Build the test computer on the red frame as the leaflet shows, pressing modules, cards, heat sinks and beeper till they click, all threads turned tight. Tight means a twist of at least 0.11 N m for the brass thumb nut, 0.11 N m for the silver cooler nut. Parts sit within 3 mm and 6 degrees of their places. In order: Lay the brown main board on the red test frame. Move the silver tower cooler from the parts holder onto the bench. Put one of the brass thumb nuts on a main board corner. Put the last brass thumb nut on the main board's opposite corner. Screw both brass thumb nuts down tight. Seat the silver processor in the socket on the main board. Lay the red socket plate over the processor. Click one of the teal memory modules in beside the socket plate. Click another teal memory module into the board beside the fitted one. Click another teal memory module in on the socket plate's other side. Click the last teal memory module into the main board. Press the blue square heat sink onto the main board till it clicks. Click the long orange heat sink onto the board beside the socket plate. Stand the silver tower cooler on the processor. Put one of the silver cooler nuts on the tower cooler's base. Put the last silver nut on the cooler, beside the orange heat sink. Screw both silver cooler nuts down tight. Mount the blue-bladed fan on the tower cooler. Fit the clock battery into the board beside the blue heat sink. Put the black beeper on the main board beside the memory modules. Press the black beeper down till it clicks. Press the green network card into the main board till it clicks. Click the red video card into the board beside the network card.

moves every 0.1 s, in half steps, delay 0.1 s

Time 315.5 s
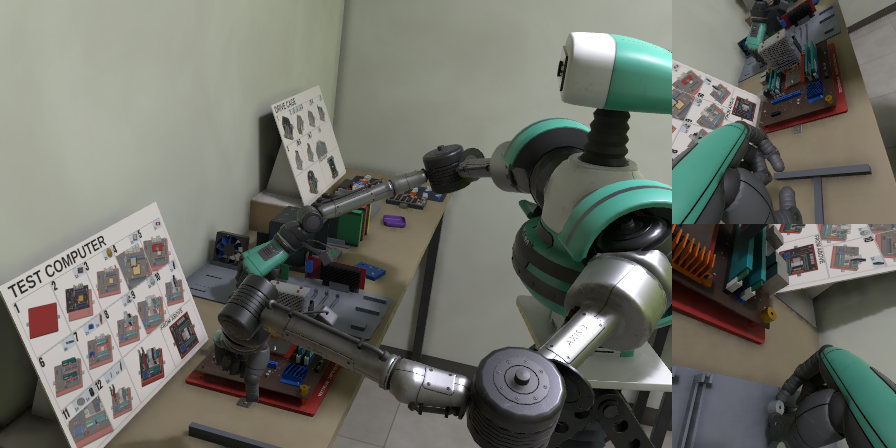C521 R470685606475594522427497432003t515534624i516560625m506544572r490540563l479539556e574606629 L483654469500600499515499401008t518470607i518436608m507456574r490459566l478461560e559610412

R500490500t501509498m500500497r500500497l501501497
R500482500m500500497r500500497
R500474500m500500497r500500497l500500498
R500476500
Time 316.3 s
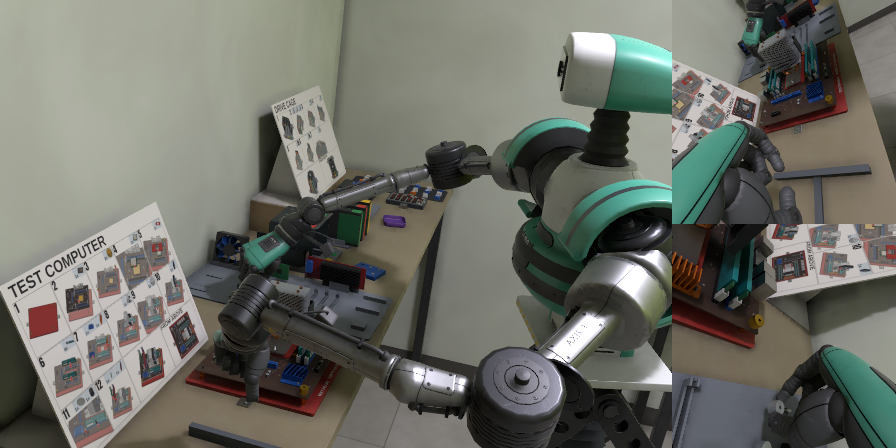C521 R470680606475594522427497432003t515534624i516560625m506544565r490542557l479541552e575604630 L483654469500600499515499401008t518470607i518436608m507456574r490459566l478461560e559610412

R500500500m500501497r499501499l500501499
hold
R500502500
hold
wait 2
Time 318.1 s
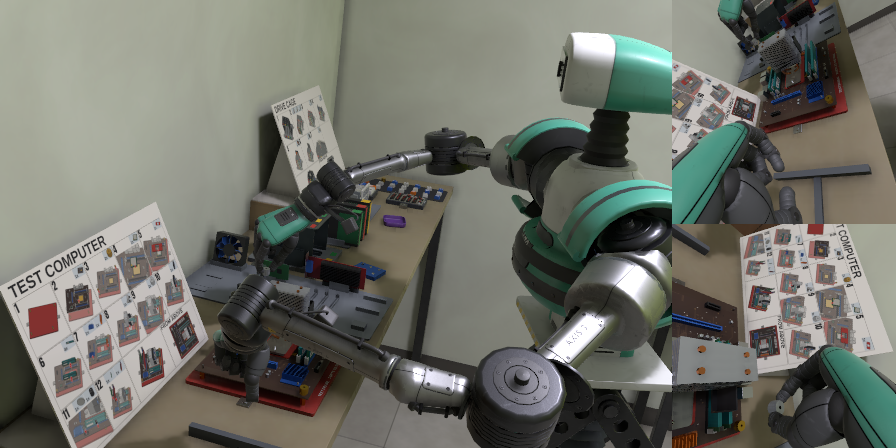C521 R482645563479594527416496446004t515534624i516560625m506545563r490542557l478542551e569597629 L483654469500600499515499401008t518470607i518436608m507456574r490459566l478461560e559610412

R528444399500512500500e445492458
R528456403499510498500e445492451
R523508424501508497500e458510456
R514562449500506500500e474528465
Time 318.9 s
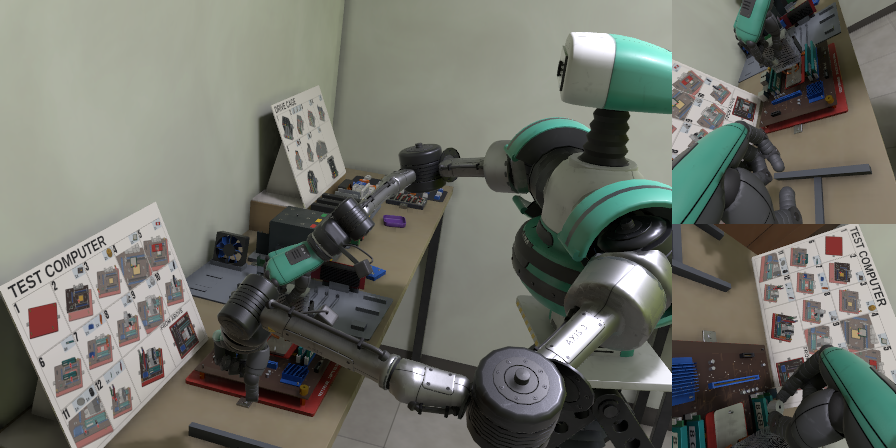C521 R488664543482594528412497453004t516534624i516560625m506545563r490543556l478542551e558606616 L483654469500600499515499401008t518470607i518436608m507456574r490459566l478461560e559610412

R500564500
R501546502
R500522500
R500506500
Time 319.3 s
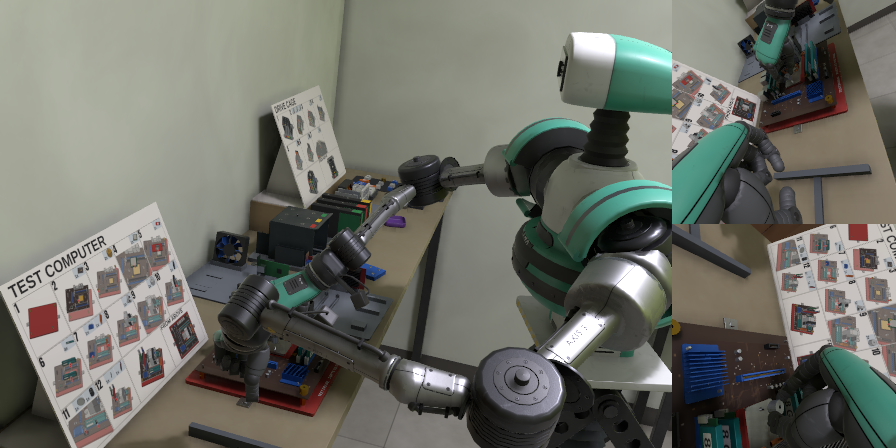C521 R488672543482594528412497453004t516534624i516560625m506545563r490543556l478542551e559610614 L483654469500600499515499401008t518470607i518436608m507456574r490459566l478461560e559610412

hold
hold
R503500501
R503502501497498499500
R503504501
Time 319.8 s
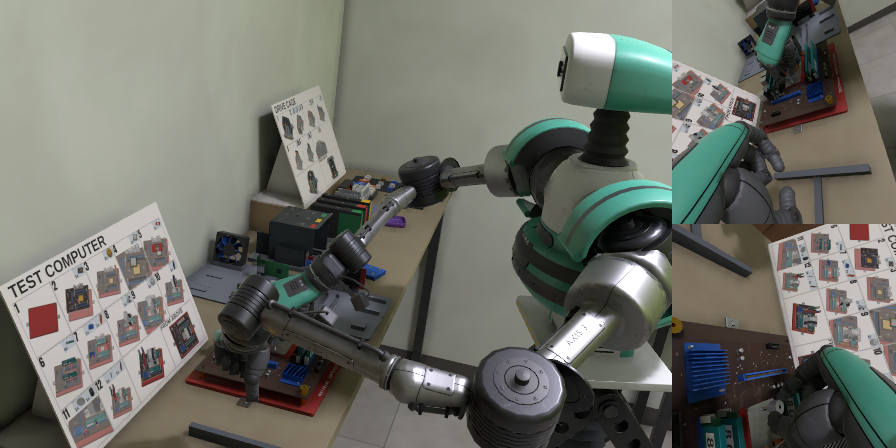C521 R488673542481594527412496452004t516534624i516560625m506545563r490543556l478542551e559610615 L483654469500600499515499401008t518470607i518436608m507456574r490459566l478461560e559610412

R501506502
R501508502
R500508500
R500506500
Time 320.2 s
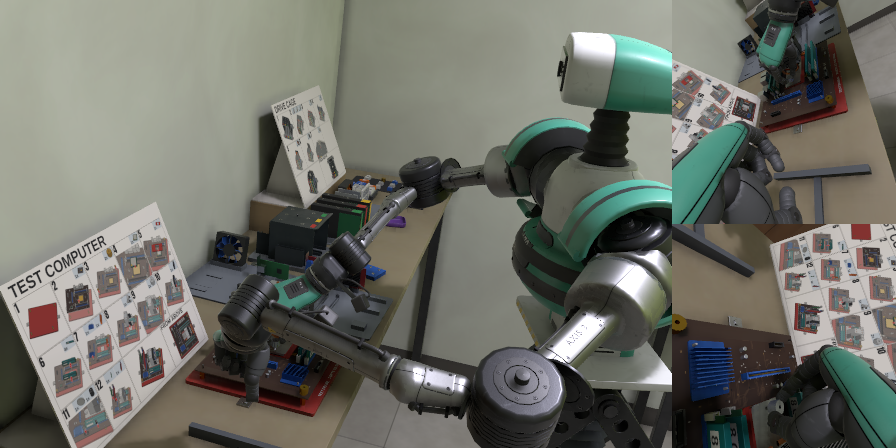C521 R488674543481594527412496452004t516534624i516560625m506545563r490543556l478542551e560611615 L483654469500600499515499401008t518470607i518436608m507456574r490459566l478461560e559610412

R500506500
R500506500
Rt500508498
hold
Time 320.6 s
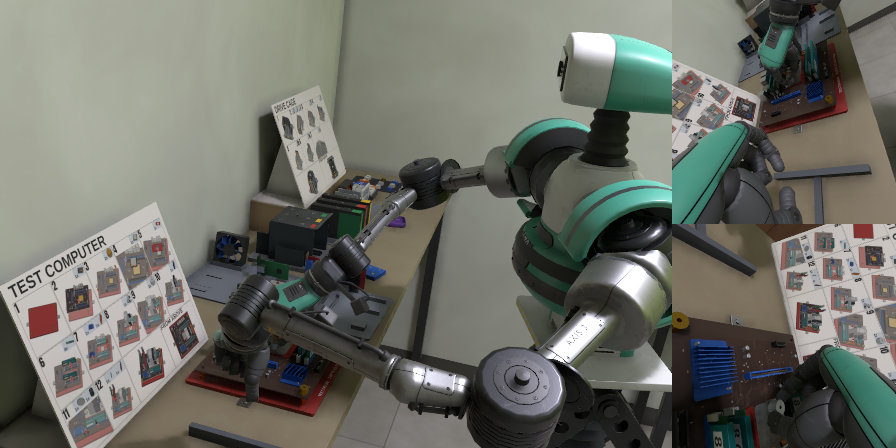C521 R488675543481594527412496452004t515534624i516560625m506545563r490543556l478542551e560611614 L483654469500600499515499401008t518470607i518436608m507456574r490459566l478461560e559610412

hold
Rt500504499i501496499
Rt501500500i500501500
Rt500499500
Rt500498500i499501500
Rt500498500i499502500
Rt500497500i500503500
Ri500503500m500500501r500500501
Rt500497500m500500502r500499502l500499501
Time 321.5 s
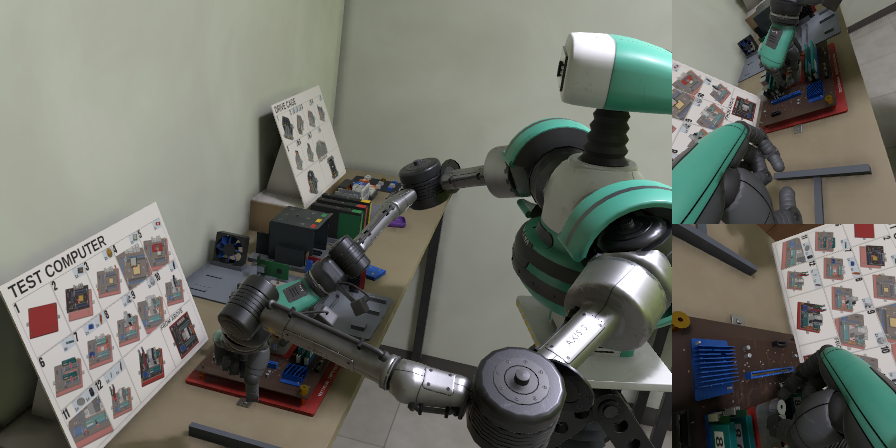C521 R488676543481594527412496452010t515530624i515565626m506545563r490543556l478542551e560611614 L483654469500600499515499401008t518470607i518436608m507456574r490459566l478461560e559610412

Rm500498507r500498506l501498505
Rm500498508r500499504l500498504
Rm500500505r500497504
Rm500501504r500498503l501498503
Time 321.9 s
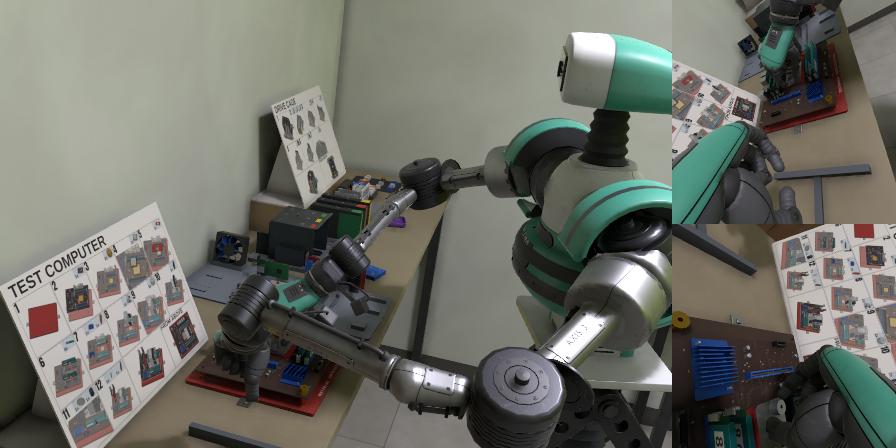C521 R488676543481594527412496452011t515529624i515566626m506544570r490540562l478539555e560611614 L483654469500600499515499401008t518470607i518436608m507456574r490459566l478461560e559610412

R500488500m500500502r500499503
R500472500m500499503r500500502
R500448500m500500502r500500502l500500501e494474509
R501422502r500501501e493462512
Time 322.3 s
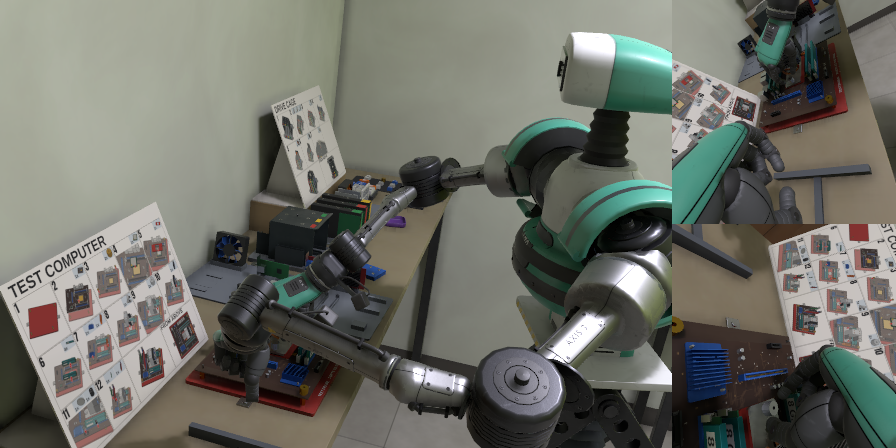C521 R488670543481594527412496452011t515528624i515566626m507543573r490539565l479538558e559609615 L483654469500600499515499401008t518470607i518436608m507456574r490459566l478461560e559610411

R501400502r500501501l500501501e493458512
R502384499r500501501e492454510
R497390514496504498500l500501501
R492406537491512497500
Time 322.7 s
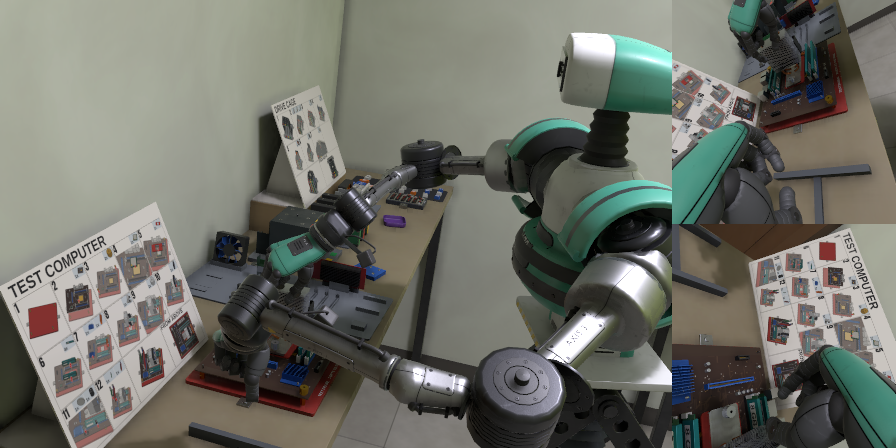C521 R488644545482595525411495454011t515528624i515566626m507544574r490540566l479539559e559599619 L483654469500600500515499401008t518470607i518436608m507456574r490459566l478461560e559610411

R486450568483518497500
R481506593476526497500
R477544608472530498500
R477556612471530496500e565506545
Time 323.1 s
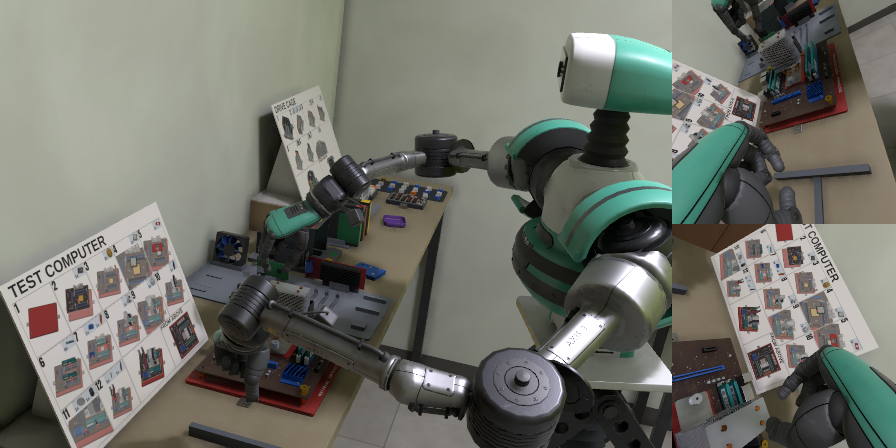C521 R484645561487598513405491471011t515528624i515566626m507544574r490540566l479539559e569599628 L483654469500600500515499401008t518470607i518436608m507456574r490459566l478461560e559610411

R476556611471530496500e556500537
R478556610472530498500e548498528
R478556610472530498500
R478556610472532498500
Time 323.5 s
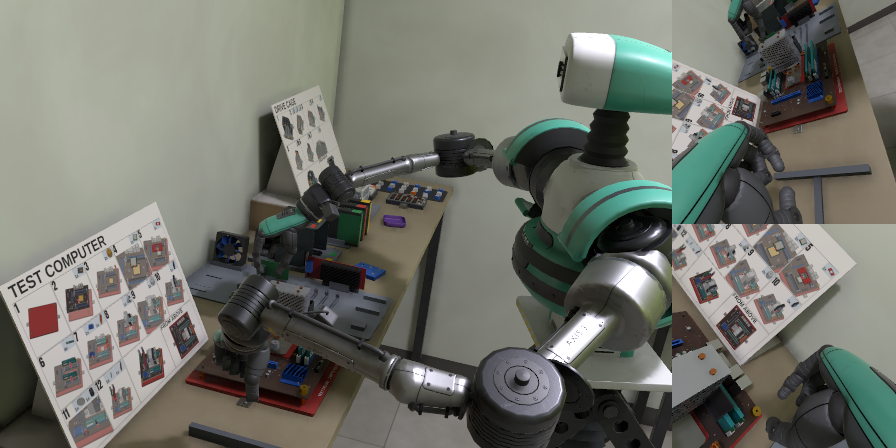C521 R479659588491599491400491498011t515528624i515566626m507544574r490540566l479539559e580599635 L483654469500600500515499401008t518470607i518436608m507456574r490459566l478461560e559610411

R479558611472532498500
R479556611472530498500
R481554603474528498500
R482550587477524499500
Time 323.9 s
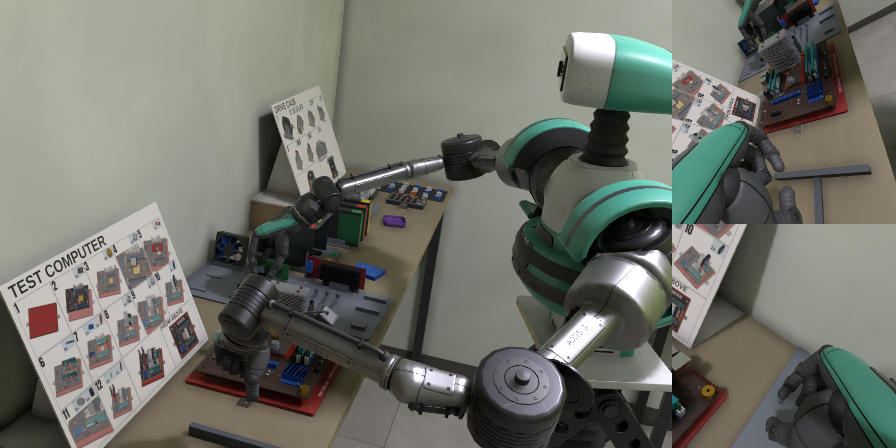C521 R475670608489596475402494520011t515528624i515566626m507544574r490540566l479539559e584601636 L483654469500600499515499401008t518470607i518436608m507456574r490459566l478461560e559610412

R488544564484518499500
R493536536492512498500
R497526514
R499512503
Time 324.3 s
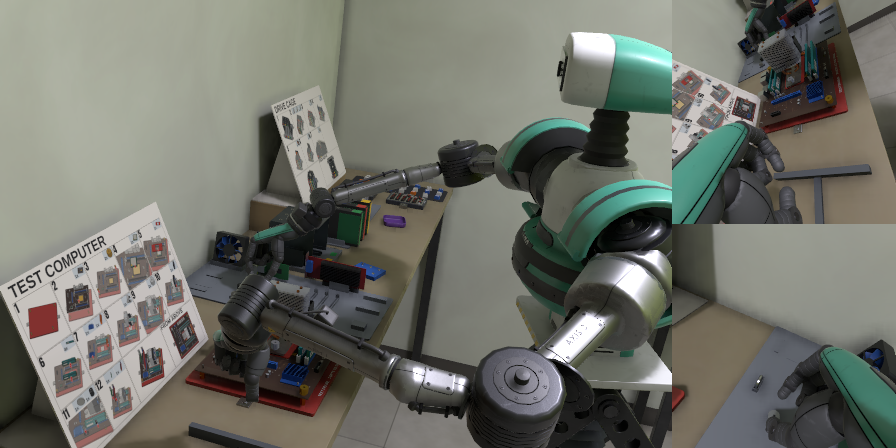C521 R473678617488594468404497529011t515528624i515566626m507544574r490540566l479539559e582604634 L483654469500600499515499401008t518470607i518436608m507456574r490459566l478461560e559610412

hold
hold
hold
R498514501
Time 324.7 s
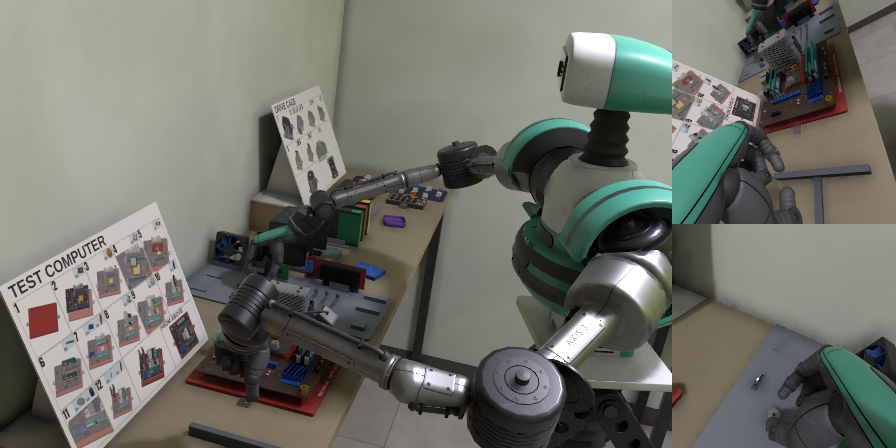C521 R474678617488594468404497529011t515528624i515566626m507544574r490540566l479539559e582604634 L483654469500600499515499401008t518470607i518436608m507456574r490459566l478461560e559610412

R497526502498502501500
R497530502
R498524501
R500518500
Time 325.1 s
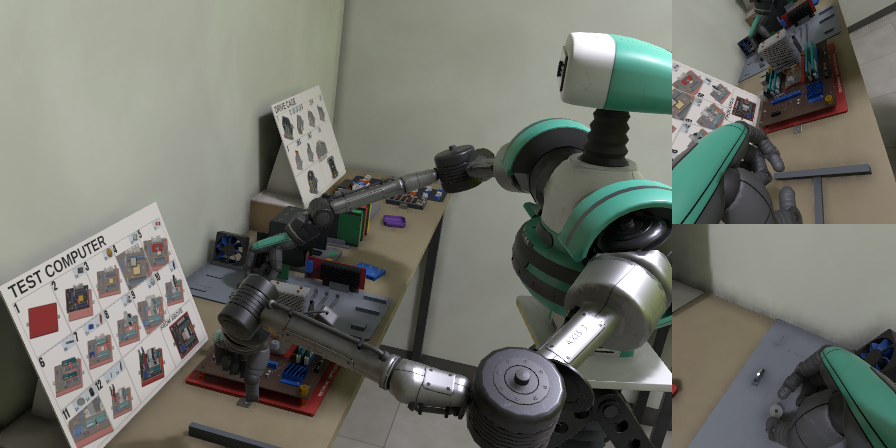C521 R473684617487594468405497530011t515528624i515566626m507544574r490540566l479539559e580607633 L483654469500600499515499401008t518470607i518436608m507456574r490459566l478461560e559610412

R502512499
R501506502
hold
R500500500
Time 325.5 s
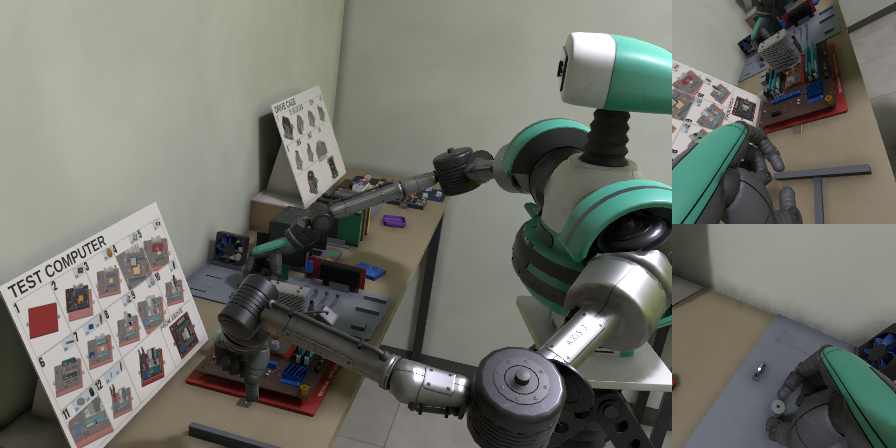C521 R473686617487594468405497530011t515528624i515566626m507544574r490540566l479539559e580608632 L483654469500600499515499401008t518470607i518436608m507456574r490459566l478461560e559610412

hold
Rt500502500i500497500
Rt500504500i500494500
hold
Rt500504500i501494500
Rt500503500i501494500
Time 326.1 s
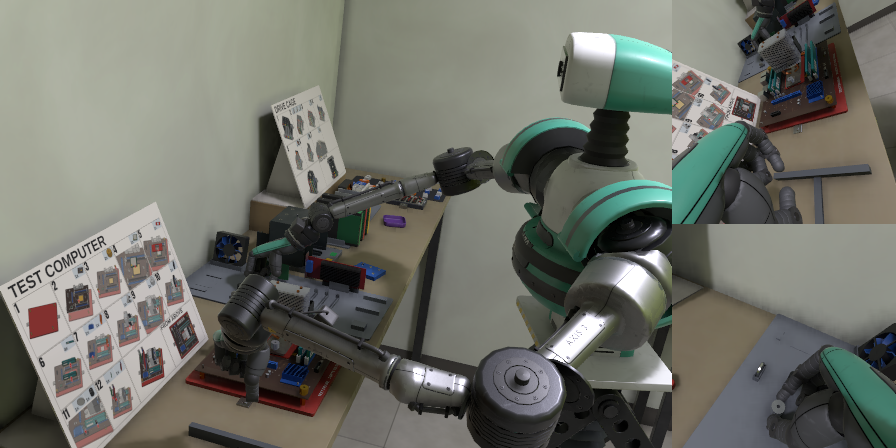C521 R473686617487594468405497530005t515532624i515560626m507544574r490540566l479539559e580608632 L483654469500600499515499401008t518470607i518436608m507456574r490459566l478461560e559610412

Rt500501500i501497499
Rt500505498i501493497m500500499r500500498l500500499
Rt500509497i501491496m500500497r500500497l501500497
R500498500t501510497
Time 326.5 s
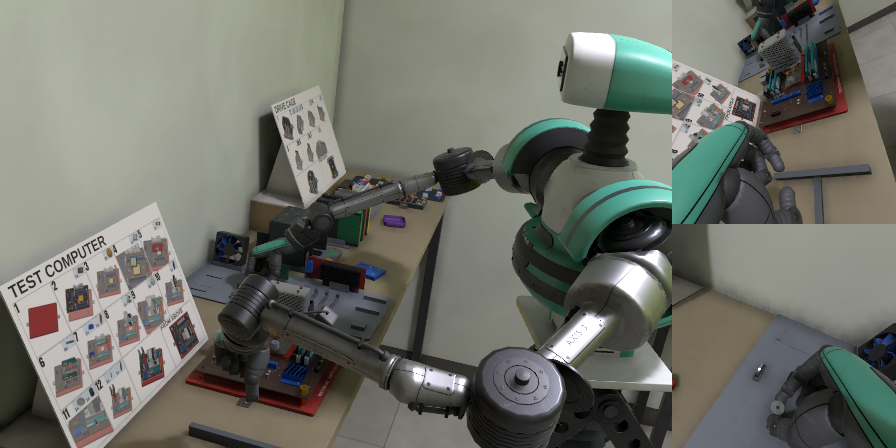C521 R473686617487594468405497530004t515532624i516558625m507544573r490540564l479539558e580608632 L483654469500600499515499401008t518470607i518436608m507456574r490459566l478461560e559610412

R500492500m500500497r500500497l501501497
R500486500m500500497r500500497
R500478500m500500497l500500498
R502472499m500500497r500500497l500500498
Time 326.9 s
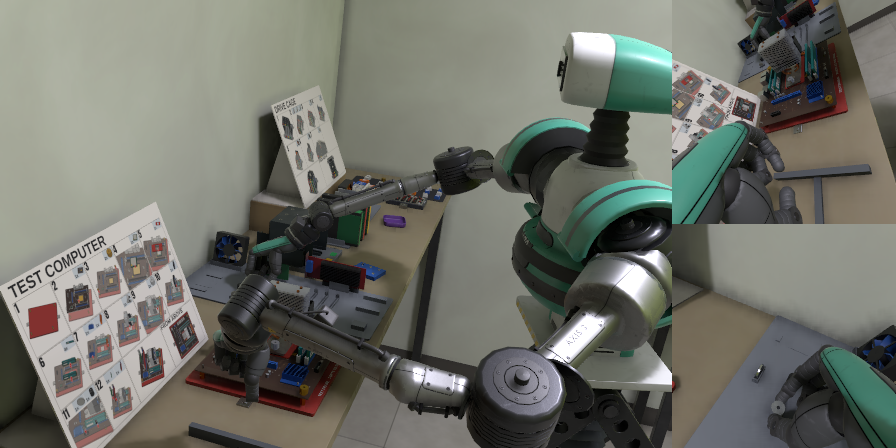C521 R473684617487594468405497530004t515532624i516558625m507544569r490540561l479540555e581607633 L483654469500600499515499401008t518470607i518436608m507456574r490459566l478461560e559610412

R502480499
Rm500500497r500501497l500501498
hold
Rm500500497r500501498l500501498
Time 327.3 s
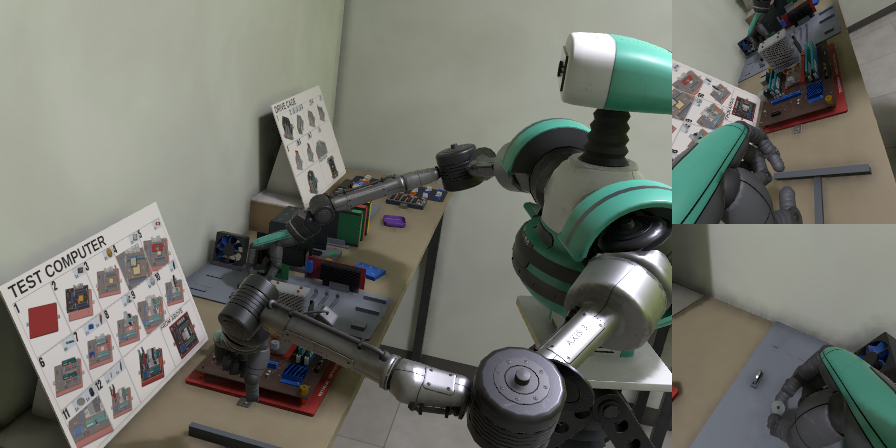C521 R473681617487594468405497530004t515532624i516558625m507544566r490541558l479540553e581606634 L483654469500600499515499401008t518470607i518436608m507456574r490459566l478461560e559610412

R500498500 L499500503t500501500i500499500
R501484497 L501504516502496499500
R505472489t502510498m500501498r499501499l500501499e506482508 L504508534502490499500
R516470467 L505514557502482496500
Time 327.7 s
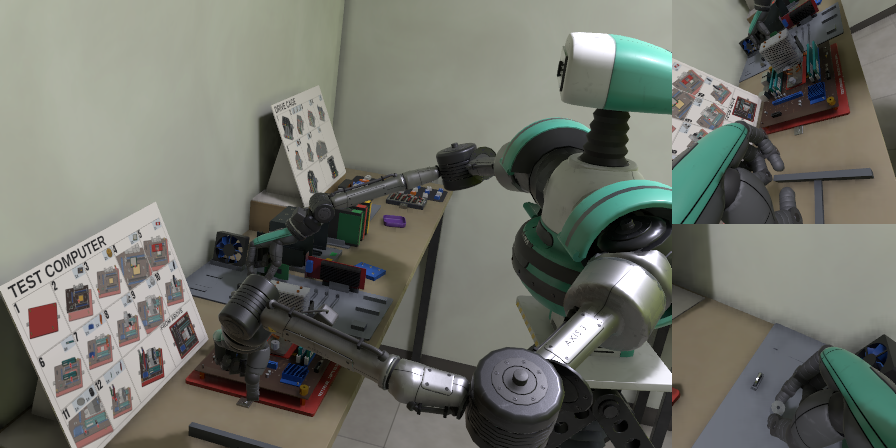C521 R473678616487594468405497530004t515532624i516558625m507545564r490542557l478541551e582604634 L484655473501600500518500402010t518470607i518435608m507456574r490459566l478461560e559611412

R528476442 L504518577502476496500
R539482418 L507524595504472495500
R544484405 L506526605504468495500
R547486398 L507528609507466495500
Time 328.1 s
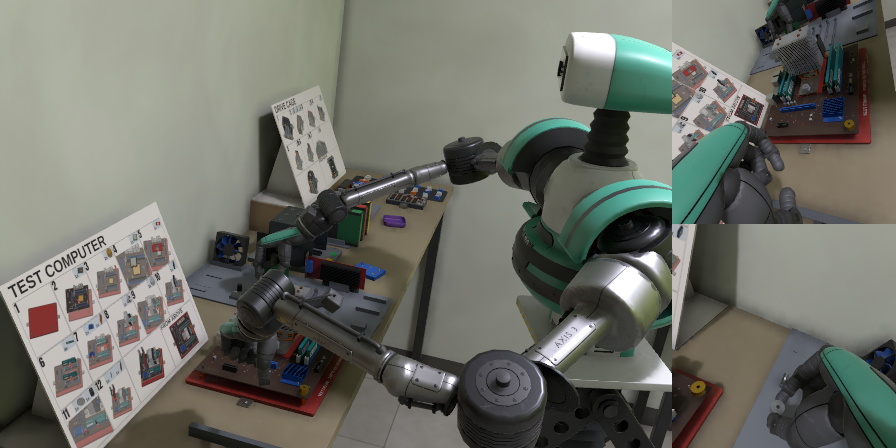C521 R482673597487594468405496530004t516533624i516559625m507545562r490542556l478542550e586602637 L485661495505600504541501409010t518470607i518435608m507456574r490459566l478461560e556615418

R546486401 L508528611507466495500
R546488401 L508528611504466495500
R543488403 L507526614504466495500e477518559
R539492415 L507528614507466495500
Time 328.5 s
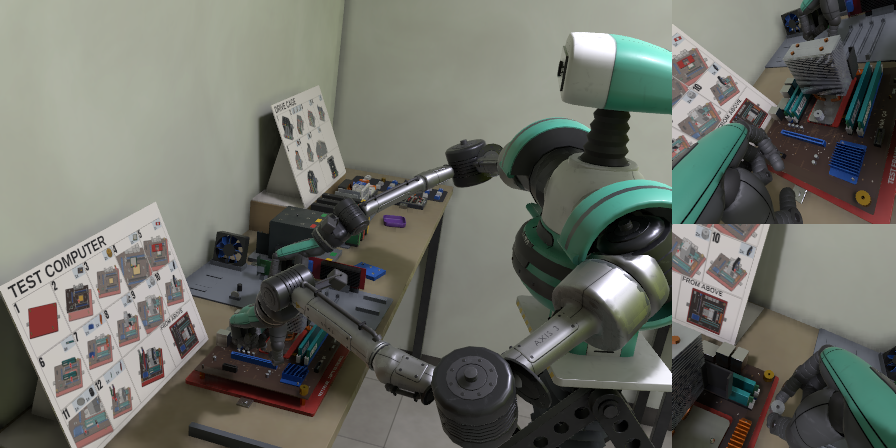C521 R490670578486594468405496530004t516533624i516559625m507545562r490542556l478542550e587604636 L487666517508599508560502420010t518470607i518435608m507456574r490459566l478461560e552620430

R531498433e487510492 L507528609505468497500
R521510457 L507526595505472497500
R510518479500498500500 L504522577503476498500
R504516492 L503524551502482499500
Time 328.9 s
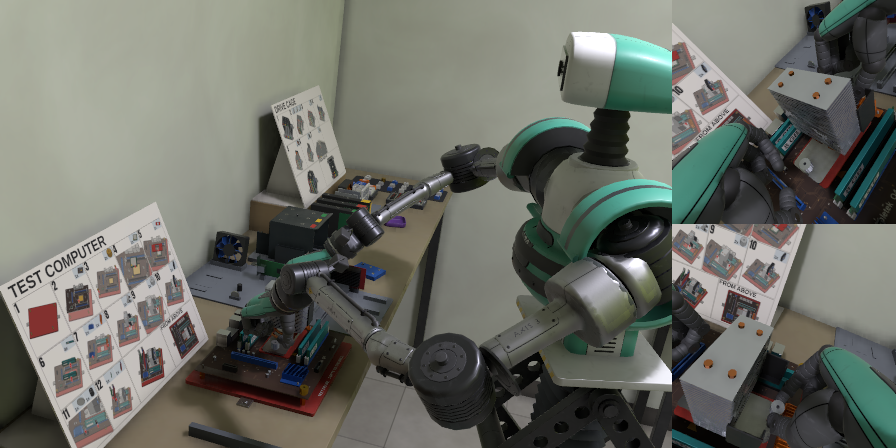C521 R495672568487594468405496530004t516533624i516559625m507545562r490542556l478542550e585607634 L488672537509599514575502434010t518470607i518435608m507456574r490459566l478461560e549625445

R501506497 L501524530502490499500
L501514512
hold
hold
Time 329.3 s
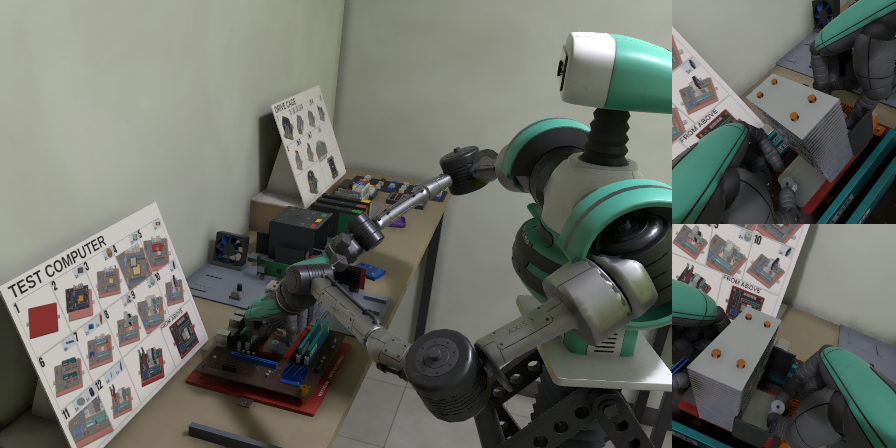C521 R495673568487594468404497529004t516533624i516559625m507545562r490542556l478542550e585607634 L488675542509598515578502437010t518470607i518435608m507456574r490459566l478461560e549627448

hold
L500500500
R501500502
R501502502500502500500
R500506500
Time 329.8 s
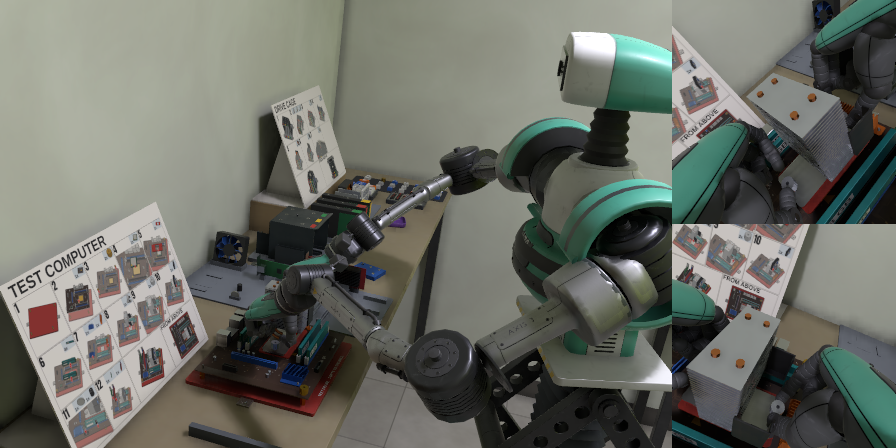C521 R495673568487594468405497530004t516533624i516559625m507545562r490542556l478542550e585607634 L488675542509599515578502437010t518470607i518435608m507456574r490459566l478461560e549627448

R500508500
R500508500
R500506500 L500500500
R502506499
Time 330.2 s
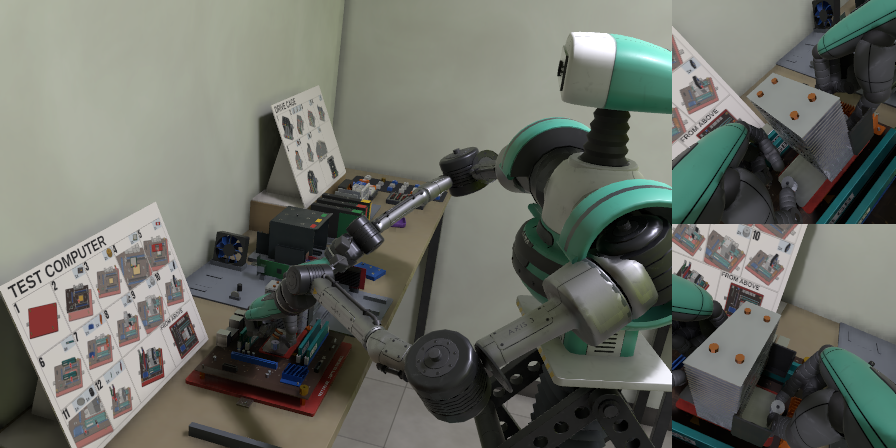C521 R495675568487594468405497530004t516533624i516559625m507545562r490542556l478542550e585608634 L488675541509599515578502437010t518470607i518435608m507456574r490459566l478461560e549627448

R500508500
R500506500
hold
hold
Rt500505499i501496499
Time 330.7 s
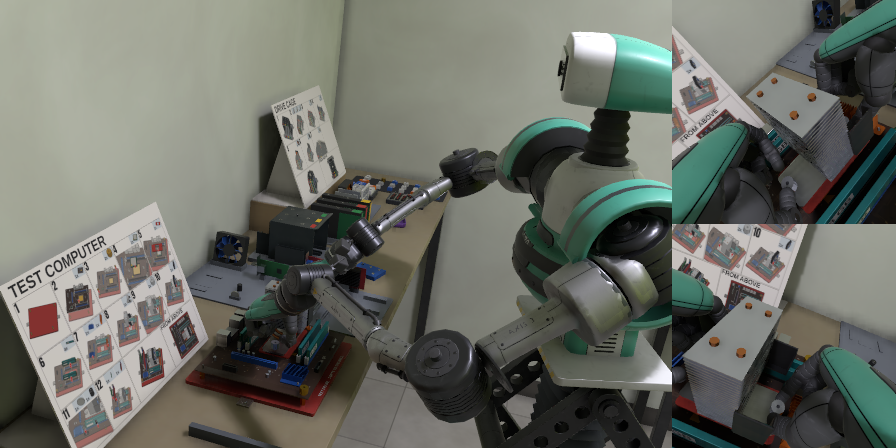C521 R495676568487594468405497530007t516531625i516560626m507545562r490542556l478542550e585609634 L488675542509599515578502437010t518470607i518435608m507456574r490459566l478461560e549627448

Rt499500500i500499500
Rt500499500i500501500
Rt500498500i500501500
Rt500498500i499502500
Rt500497500i499503500
hold
Rt500499500i500503500m500499505r500500503l500498504
Rm500499504r500499504l500499503
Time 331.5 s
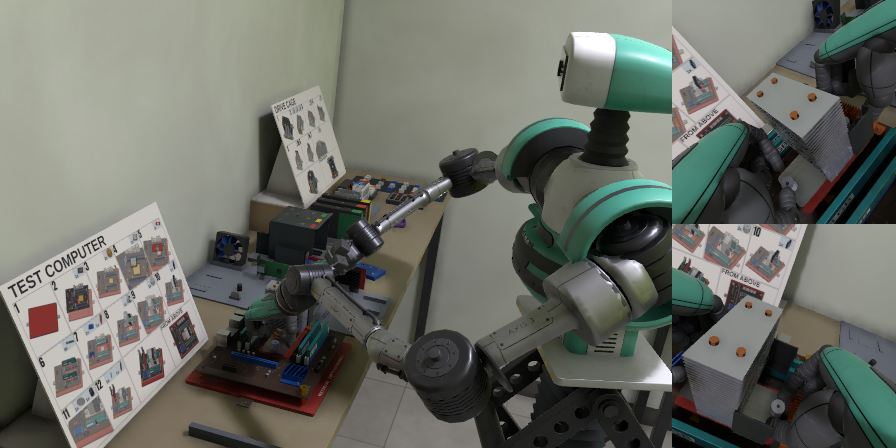C521 R495676568487594468405497530011t516528625i515564626m507544565r490542558l478541552e585609634 L488675542509599515578502437010t518470607i518435608m507456574r490459566l478461560e549627448

Rt499500500m499499508r500498507l501498505
Rm499500505l501499502
R500498500r500499505l500500502
R501498502487498502500m500500502r500500502l500500502
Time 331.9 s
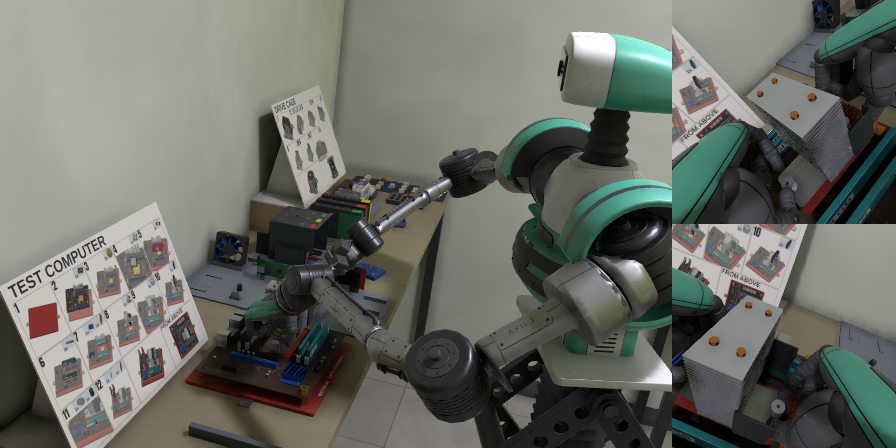C521 R495676568486593467405497530011t515528625i515565626m506544571r490540564l478540556e585609634 L488675541509599515578502437010t518470607i518435608m507456574r490459566l478461560e549627448

R502500506464492508500m500500502r500500502
R504502509450488512500m500500502
R504502509444488514500m500500502l501500502
R507500500456492510500m500500502
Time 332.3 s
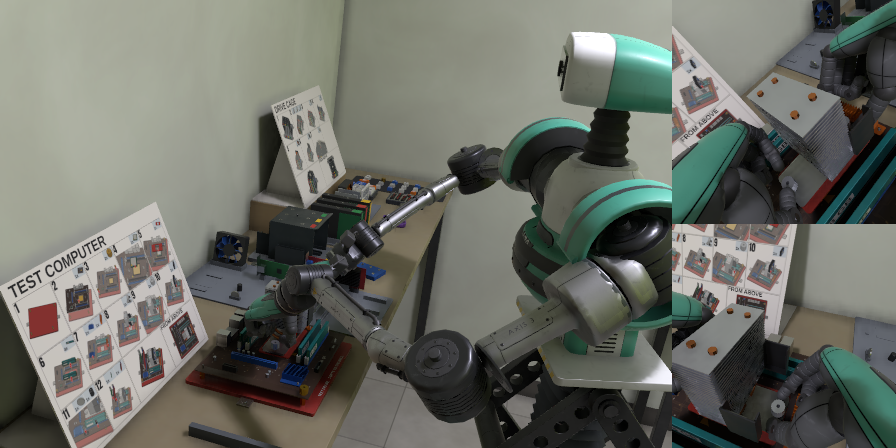C521 R496676568483575436403498523011t515528625i515565626m506544573r490540566l479539558e591607637 L488675542509599515578502437010t518470607i518435608m507456574r490459566l478461560e549627448

R515500487477496506500
R517500486
R511500502
R508500516i500496499
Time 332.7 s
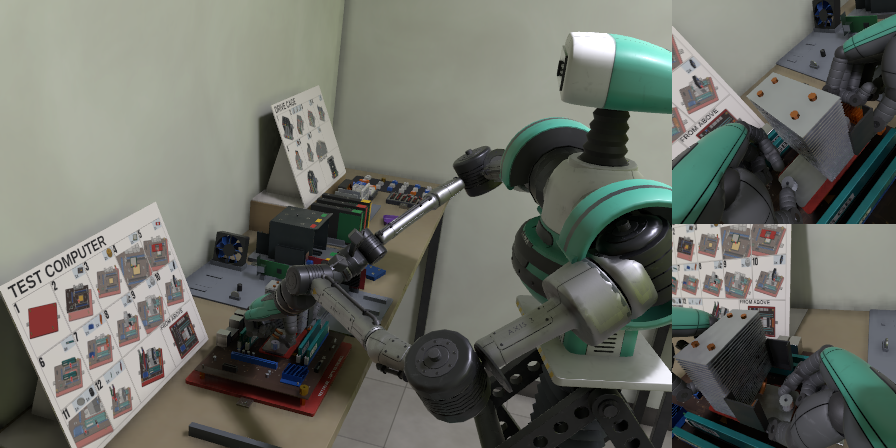C521 R498675567483571432403498522014t515528625i515570626m506544574r490540566l479540559e594608637 L488675541509599515578502437010t518470607i518435608m507456574r490459566l478461560e549627448

R513500523i500494499
R499500523i500492498
R471500518i500490498
R460500505i501493498
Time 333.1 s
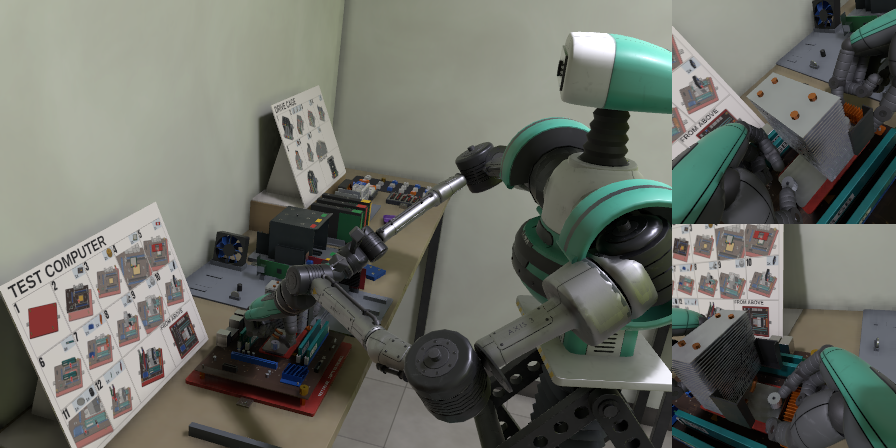C521 R496675570483571431403498522011t516528625i515563625m506544574r490540566l479540559e593606638 L488675542509599515578502437010t518470607i518435608m507456574r490459566l478461560e549627448

R476500492t499501499i500499500
R489500483i500503501
R489500476t501504499
R501500477t503506499
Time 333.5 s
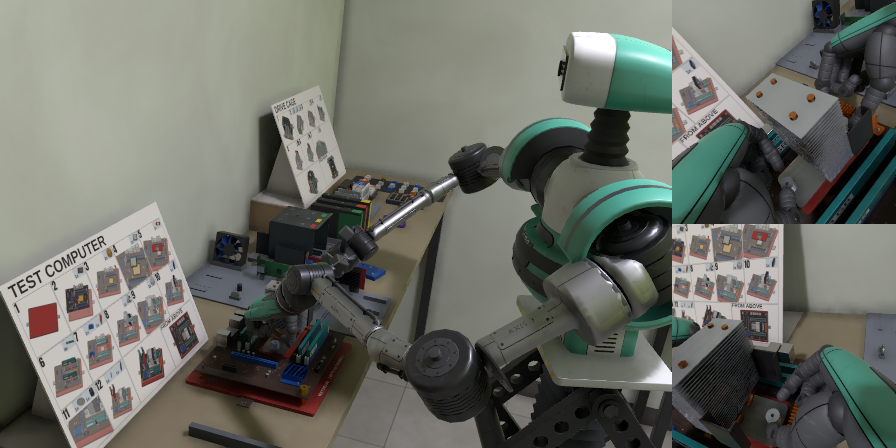C521 R493676567483571432403498522016t513523625i515564625m506544574r490540566l479540559e590607636 L488675542509599515578503437010t518470607i518435608m507456574r490459566l478461560e549627448

R529498482t503509499
R539498490
R524500508t501502500
R512498518t500498501
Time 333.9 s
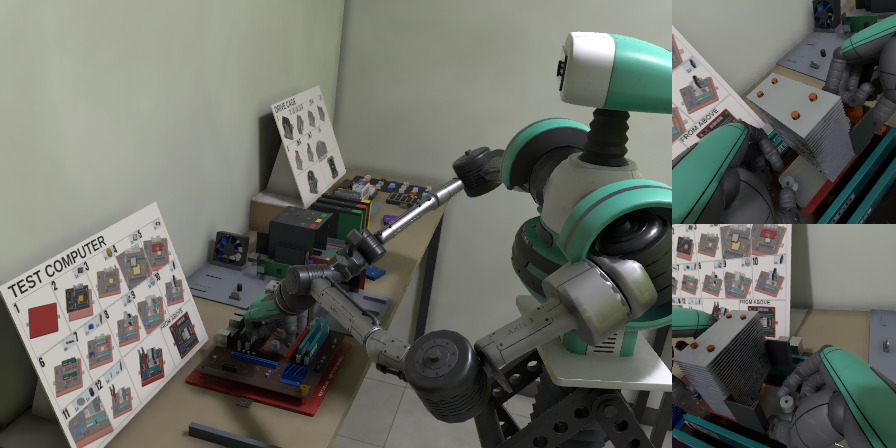C521 R498676566483571432403498522010t516531624i515569626m506544574r490540566l479540559e594608637 L488675541509599515578502437010t518470607i518435608m507456574r490459566l478461560e549627448

R511500524
R499500523i499493498
R471500518i500491498
R460498505i500493498
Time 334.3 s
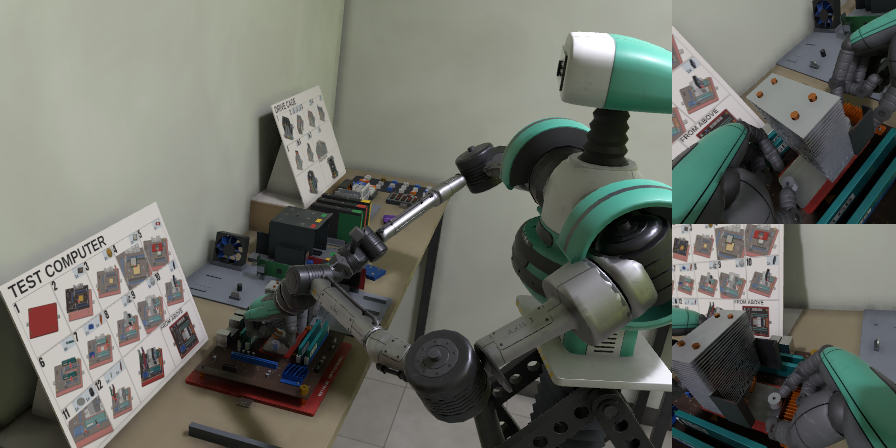C521 R495675571483571432403498522010t516528625i515564625m506544574r490540566l479540559e593606638 L488675542509599515578503437010t518470607i518435608m507456574r490459566l478461560e549627448

R476500492i500499500
R489500483i500502500
R489500476t501504499i500502501
R501498477t502506498
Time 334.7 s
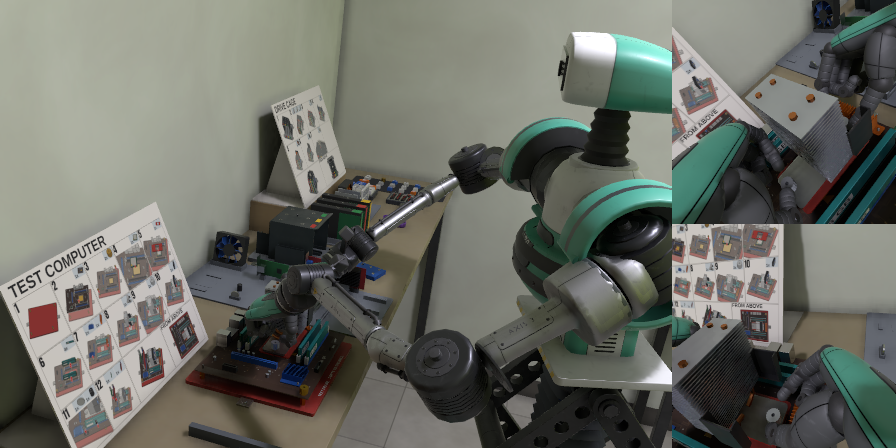C521 R493676568483571432402498522016t513523625i515564625m506544574r490540566l479540559e590607636 L488675542509599515578502437010t518470607i518435608m507456574r490459566l478461560e549627448

R529498482t502508498e521504505
R540498492t501507498
R526500509t500501500
R512500518t500499501
